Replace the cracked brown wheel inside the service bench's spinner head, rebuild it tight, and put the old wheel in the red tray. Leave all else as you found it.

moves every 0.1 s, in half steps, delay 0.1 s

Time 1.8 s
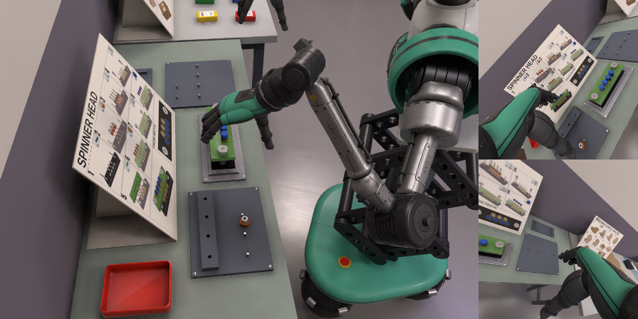C548 R517647504500600500405500531096t515488623i521606624m504606625r487607622l472604602e579618570 L503648399501600500595499469096t515512623i521394624m504394625r487393622l472396602e575659358

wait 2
R502502494496500499500
R506506487488500497500e503498503
R510508478483500495500e507492506
R515510469475502493500e510488509
R521512460466504489500e510490509
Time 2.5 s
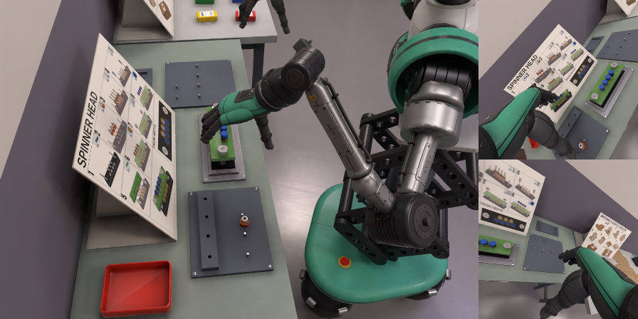C548 R519648500503600491405506531096t515488623i521606624m504606625r487607622l472604602e579617571 L503648399501600500595499469096t515512623i521394624m504394625r487393622l472396602e575659358

R525512453459506485500e513494514
R531508444451510481500e516492517
R537500438444514477500e518490517
R542492435437520471500e520488518
R543482433431526463500e523486521
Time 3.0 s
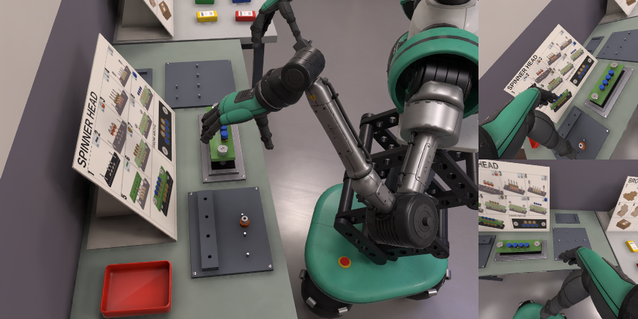C548 R527650484516585450412535531096t515488623i521606624m504606625r487607622l472604602e583615574 L503648399501600500595499469096t515512623i521394624m504394625r487393622l472396602e575659358

R540468434425532457500e525486521
R535450437420540450500e527488522 Le500498500
R525436447417548440500e529488522 Le500498500
R508422461412554433500e532488521
R491412479410558426500e536490526
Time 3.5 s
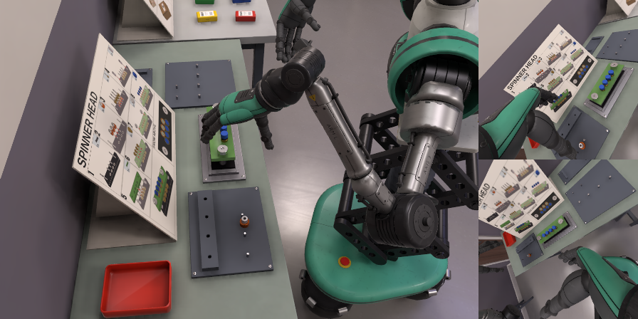C548 R535636466512523403449585514096t515488623i521606624m504606625r487607622l472604602e589611579 L503648399501600500595499469096t515512623i521394624m504394625r487393622l472396602e575659358

R471408499406564417500e535492524
R453412521404566410500e535494524
R439426544402568401500e532498521
R429444564399568397500
R426468582396568392500
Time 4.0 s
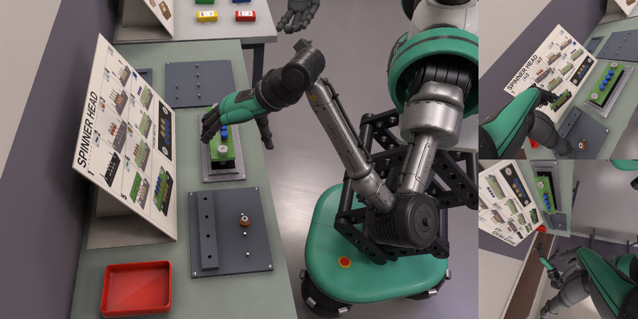C548 R522612471443460428512583445096t515488623i521606624m504606625r487607622l472604602e598608584 L503648399501600500595499469096t515512623i521394624m504394625r487393622l472396602e575659358

R429494595395566391500
R437522605395568395500
R452548611396568400500e525506515
R469568610399570405500e522506512
R489582605403570412500e524504513
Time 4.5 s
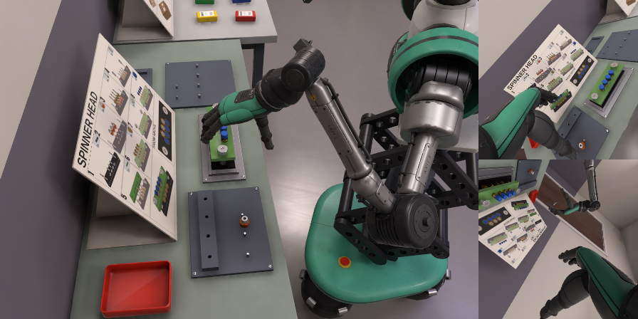C548 R504618500401511503496488401096t515488623i521606624m504606625r487607622l472604602e604609588 L503649399501600500595499469096t515512623i521394624m504394625r487393622l472396602e575659358

R507594597412572419500e522504512
R524594589420572427500e520504510
R539594579429572433500e520502510
R552590568437572440500e519498507
R560580555447568444500e517498507
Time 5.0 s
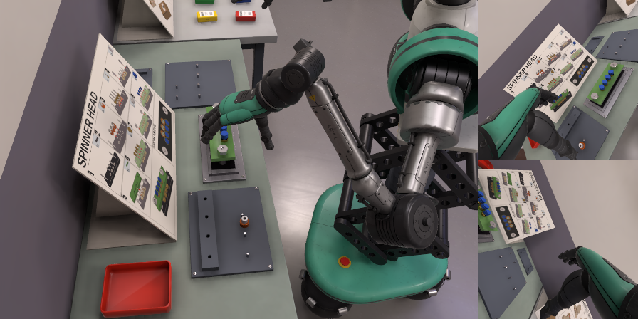C548 R511645524444580520422457456096t515488623i521606624m504606625r487607622l472604602e610611592 L503649399501600500595499469096t515512623i521394624m504394625r487393622l472396602e575659358

R562570546457562451500e513502506
R561558537466556458500e508502502
R559550528472550464500e508500502
R552538522479542470500
R543528518486534476500
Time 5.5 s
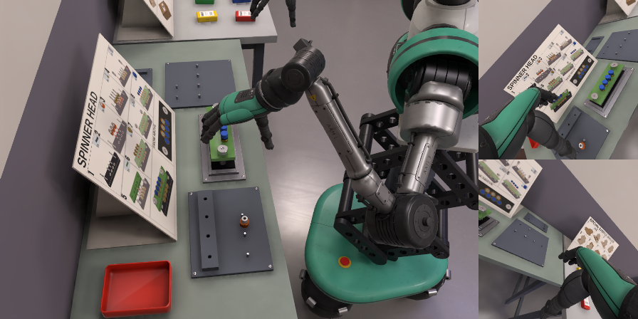C548 R528662534487599505402487515096t515488623i521606624m504606625r487607622l472604602e614612593 L503649399501600500595499469096t515512623i521394624m504394625r487393622l472396602e575659358

R532520513491524481500
R521514506495514488500
R510506503500506494500
R504500501501502498500
R500498500
